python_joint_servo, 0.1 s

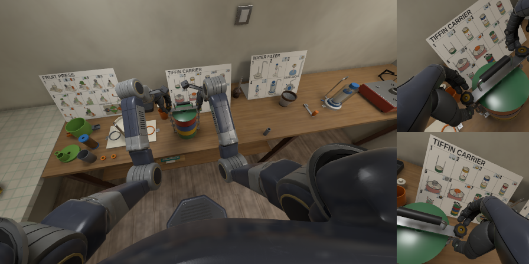R joints -14 33 6 92 -8 -87 25, 582 -118 242, 4 21 -98, 97 -26 -1, 32, tips 14 23 124, 23 71 125, 6 70 125, -10 40 63, -21 39 58. L joints -21 41 17 81 7 -86 -6, 590 44 244, -7 -21 -97, -96 29 1, 33, tips 15 -23 125, 24 -71 126, 6 -70 125, -10 -40 63, -21 -39 58. Torso joints 677. Base. Camera 102 -14 745, 52 -11 -84, -21 -98 0
right.servo_j([-0.245, 0.580, 0.105, 1.605, -0.132, -1.516, 0.435])
right.gripper.move(0.032)
right.move_thumb(0.014, 0.023, 0.124)
right.move_index(0.023, 0.071, 0.125)
right.move_middle(0.006, 0.070, 0.125)
right.move_ring(-0.010, 0.040, 0.063)
right.move_little(-0.021, 0.039, 0.058)
left.servo_j([-0.367, 0.709, 0.289, 1.417, 0.117, -1.499, -0.103])
left.gripper.move(0.033)
left.move_thumb(0.015, -0.023, 0.125)
left.move_index(0.024, -0.071, 0.126)
left.move_middle(0.006, -0.070, 0.125)
left.move_ring(-0.010, -0.040, 0.063)
left.move_little(-0.021, -0.039, 0.058)
torso.move(0.677)
base.move(0.000, 0.000, 0.000)

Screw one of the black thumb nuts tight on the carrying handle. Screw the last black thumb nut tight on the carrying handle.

right.servo_j([-0.118, 0.632, 0.122, 1.519, 0.205, -1.535, -0.035])
right.gripper.move(0.033)
right.move_thumb(0.015, 0.022, 0.125)
right.move_middle(0.006, 0.070, 0.124)
right.move_ring(-0.010, 0.041, 0.065)
right.move_little(-0.021, 0.039, 0.060)
left.servo_j([-0.488, 0.659, 0.276, 1.497, -0.194, -1.455, 0.365])
left.move_thumb(0.016, -0.023, 0.125)
left.move_middle(0.006, -0.071, 0.126)
left.move_ring(-0.010, -0.041, 0.065)
left.move_little(-0.022, -0.039, 0.059)
